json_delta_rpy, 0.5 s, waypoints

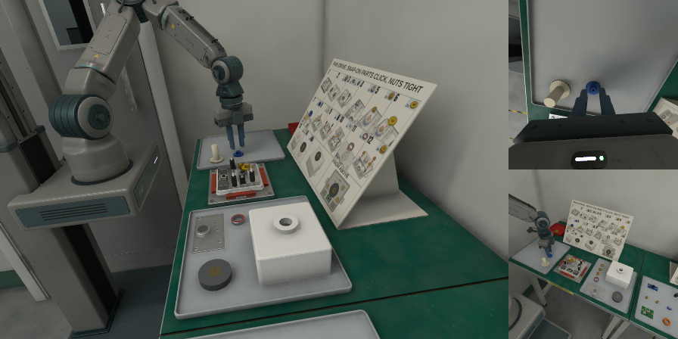R 452 67 42, 0 0 -100, 95 33 0, 22. Base. Camera 447 -750 376, 6 88 -47, 99 -11 -9

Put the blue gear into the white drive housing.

{"arm": {"position": {"x": -0.2, "y": -0.1, "z": -19.6}, "rotation": {"roll": 0.0, "pitch": 0.0, "yaw": 0.1}}}
